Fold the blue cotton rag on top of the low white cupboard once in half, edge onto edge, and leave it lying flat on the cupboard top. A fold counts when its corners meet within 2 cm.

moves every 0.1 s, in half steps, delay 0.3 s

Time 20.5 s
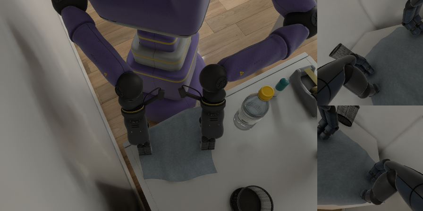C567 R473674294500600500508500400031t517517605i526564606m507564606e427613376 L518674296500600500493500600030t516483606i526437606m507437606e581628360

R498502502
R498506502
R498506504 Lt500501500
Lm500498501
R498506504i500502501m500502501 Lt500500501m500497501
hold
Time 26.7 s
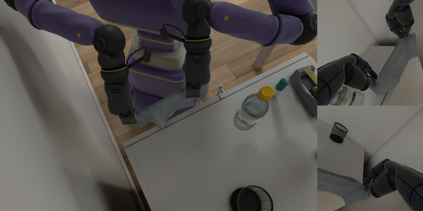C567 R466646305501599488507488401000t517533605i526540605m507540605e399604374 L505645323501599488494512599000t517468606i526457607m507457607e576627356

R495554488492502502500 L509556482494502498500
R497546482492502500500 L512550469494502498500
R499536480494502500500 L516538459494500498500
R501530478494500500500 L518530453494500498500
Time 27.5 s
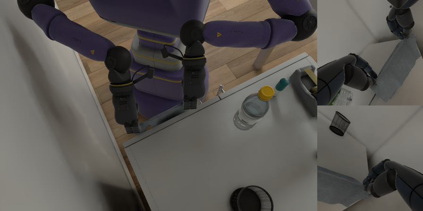C567 R467665300502598480506480402000t517533605i526540605m507540605e404616377 L507663315501598479494521598000t517468606i526457607m507457607e581629362

R503514480 L516516453
R505512484 L514514457
R505510484 L514512457
R505510484 L516510459
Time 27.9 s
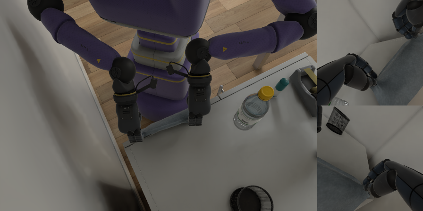C567 R469670294501597475505475403000t517533605i526540605m507540605e410617377 L511669303502597476495524597000t517468606i526457607m507457607e582628361

R503506484 L514508461
R501504488 L512506467498500500500
R500502494 L507502480
hold
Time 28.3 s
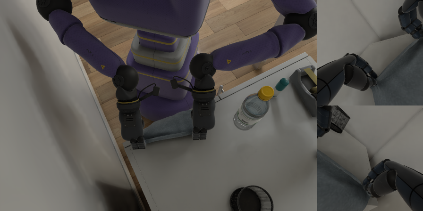C567 R470672290501597475505475403000t517533605i526540605m507540605e416617377 L514671294502597476495524597000t517468606i526457607m507457607e581627360

R496496502
hold
hold
hold
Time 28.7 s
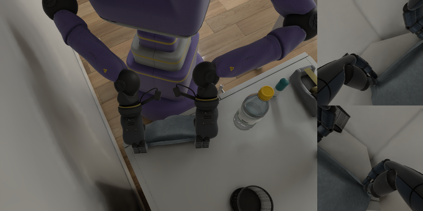C567 R471673289502597475505475403000t517533605i526540605m507540605e418617377 L514672291501597475495525597000t517468606i526457607m507457607e581627359

R498494494t504535480 L504498492t505462478i500524483
R497490488t503526487i500488491m500496497 L505496486t503472486i500516489m500508495
R497490490t500506497i500504499m500508500 L503496488t501492496i500499497m500495499
Rt499492500i500516501m500512501 Lt500507499i500487499m500488500
R496496500t499489501i500517502m500516502 L502498498t500510500i500486500m500486500
R498496498t500488501i500514502m500513502 L502498496t500512500i500488500m500488500
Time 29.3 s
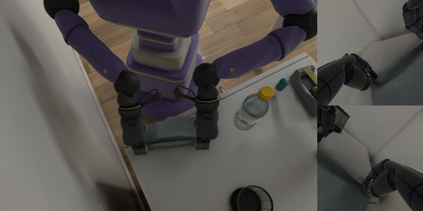C567 R471672287501597475505475403000t517534605i526541605m507541605e420616376 L515672289501597475495525597000t517467606i526456606m507456606e580627359

R502496494t500494501i500506501m500506501 L500496492t500506500i500495500m500495500
R502496492t500498500i500501500m500501500 L499496490t500502500i500499500m500499500
R500496494 L499498490
R500494494t500495500i500504500m500504500 L500496492t500506500i500495500m500495500
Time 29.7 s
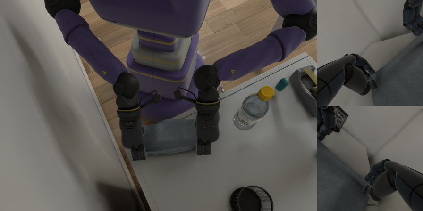C567 R470672286501597475505475403018t517524606i526557607m507557607e422616376 L515672288502597476495525597018t517476605i526442606m507442606e580627359

R498480498i500505500m500505500 L500480496e500488492
R498462502500500500500t500495500i500505500m500505500 L498464500t500506500i500495500m500495500e503482490
R492448504t500486500i500514500m500514500 L496458504502500500500
R486442507t500475500i500525500m500524500e459474486 L492462506506500500500
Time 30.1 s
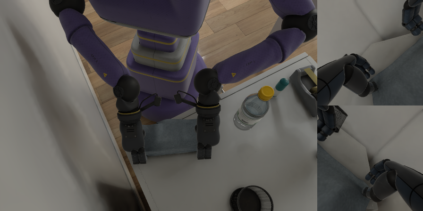C567 R470672283501597475505475403023t517521606i526559607m507559607e425614376 L515671286501597476495524597024t517479605i526440606m507440606e579626357

R476434509t501479500i500523500m500523500 L486468507514500501500
R467430512t500485498 L480478507522500501500
R463428512t500494499 L476482509524502501500
R463432512 L478486509524502501500
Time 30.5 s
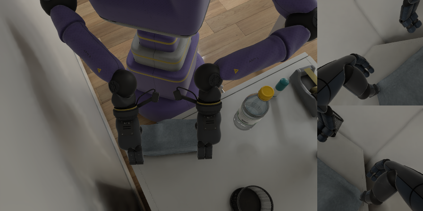C567 R468659284501597475505475403068t517499607i526582607m507582607e415609373 L514663287501598481495519598031t517484605i526437606m507437606e579623355

R470448510 L484490507518500501500
R480464507 L488492507512500501500
R490480507
R496490504
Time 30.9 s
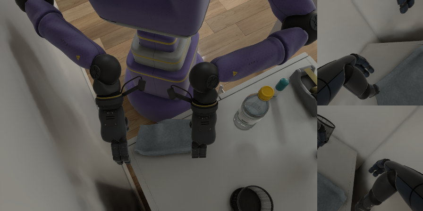C567 R460646286501597475505475403080t516493605i526588607m507588607e404604373 L509661288500600497495503600031t517484605i526436606m507436606e575622351

L498498502
hold
hold
Le488516505
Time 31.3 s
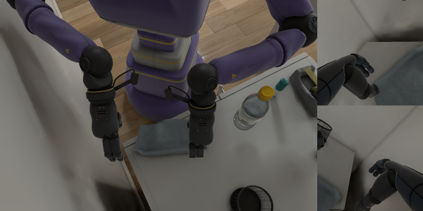C567 R459643286501597475505475403080t517493605i526588607m507588607e402603373 L509660289500600500495500600031t517484605i526436606m507436606e574622350

Le481536515
Le475546519
Le471546520
L498496502e467546522
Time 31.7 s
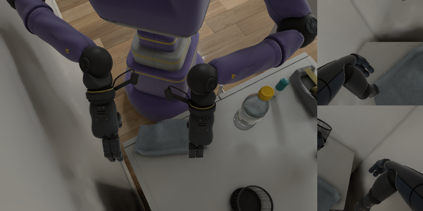C567 R459643286501597475505475403080t517493605i526588607m507588607e402603373 L509661289500600500495500600031t517484605i526436606m507436606e572626352

Le463544522
Le461542522
Le457540524
L500496502e453538524
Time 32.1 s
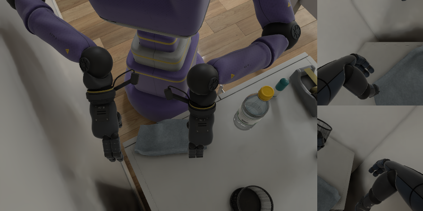C567 R459643286501597475505475403080t517493605i526588607m507588607e402603373 L509660289500600500495500600031t517484605i526436606m507436606e566636357

Le465528516
L500498502
hold
hold
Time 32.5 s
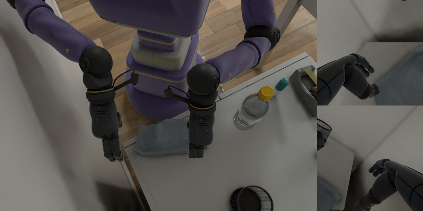C567 R459644286501597475505475403080t517493605i526588607m507588607e403603373 L509661289500600500495500600031t517484605i526436606m507436606e558644362

hold
L488504509500492500500
L475512517500484500500
L463520524500478500500
L459524528500474498500
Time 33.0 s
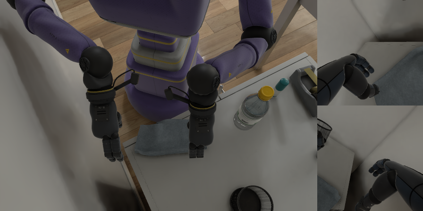C567 R459643286501597475505475403080t517493605i526588607m507588607e402603373 L508661289500600500493500600031t517484605i526436606m507436606e557644362

L465524524498474498500
L473522519498480500500
L483524513500488500500
L490524507
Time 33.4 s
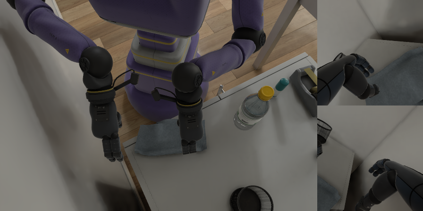C567 R459643286501597475505475403080t517493605i526588607m507588607e402603373 L501666294500600500475500597031t517484605i526436606m507436606e548648365

L496524504
L498522504
L500512504
L500502502
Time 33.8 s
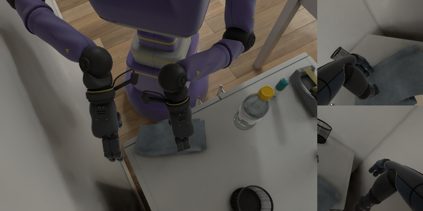C567 R459643286501597475505475403080t517493605i526588607m507588607e402603373 L498672295500600500470500595031t517484605i526436606m507436606e546650367

hold
Lm500499500
hold
L500502502i500499500
L500504502
Li500499501m500499501
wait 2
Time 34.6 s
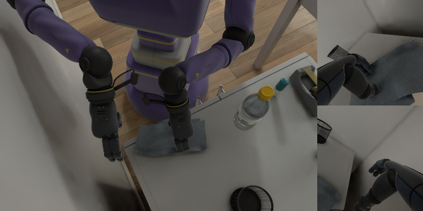C567 R459643286501597475505475403080t517493605i526588607m507588607e402603373 L498674295500600499470501595032t517484605i526436606m507436606e546650368

L510506491
L521506479m500498501
L529506472i500498501
L533506470t500499501i500497501
R500498502 L535506470m500497501
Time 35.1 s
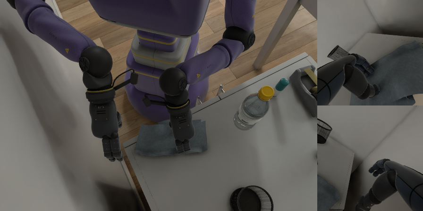C567 R459643287501597475505475403080t517493605i526588607m507588607e403603373 L500674293500600499470501595031t517484605i526437606m507437606e546650367

L534506468
L534506468i500497500m500497500
L535506470t500499500
L531506474t500499499
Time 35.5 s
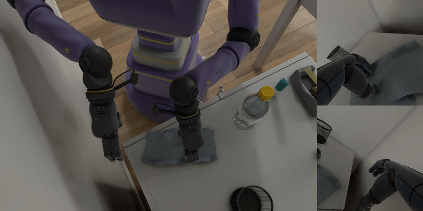C567 R459643286501597475505475403080t517493605i526588607m507588607e403603373 L506674286500600499470501595032t517484606i526436607m507436607e549648364

L525506479
L515506487i500499500
hold
hold
